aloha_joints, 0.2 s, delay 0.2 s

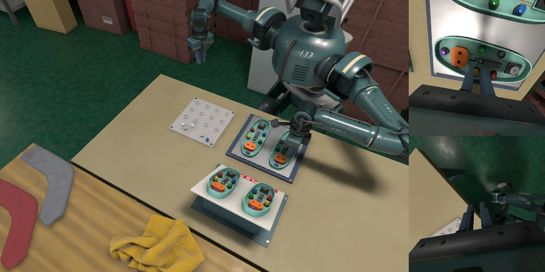R joints 95 83 -76 127 -77 105 -45, 321 -338 118, -1 0 -100, -100 -2 1, 15. L joints 95 68 -93 135 93 -90 1, 321 243 39, -1 0 -100, -91 -41 1, 15. Torso joints 262. Base. Camera 948 561 897, -37 -52 -77, -81 59 -1
[1.650, 1.193, -1.615, 2.349, 1.618, -1.573, 0.013, 0.14, 1.654, 1.445, -1.326, 2.223, -1.351, 1.825, -0.783, 0.14, 0.262, 0.000, 0.000, 0.000]

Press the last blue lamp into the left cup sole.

[1.720, 0.960, -1.549, 2.182, 1.725, -1.639, 0.085, 0.17, 1.653, 1.445, -1.326, 2.223, -1.352, 1.824, -0.784, 0.14, 0.262, 0.000, 0.000, 0.000]
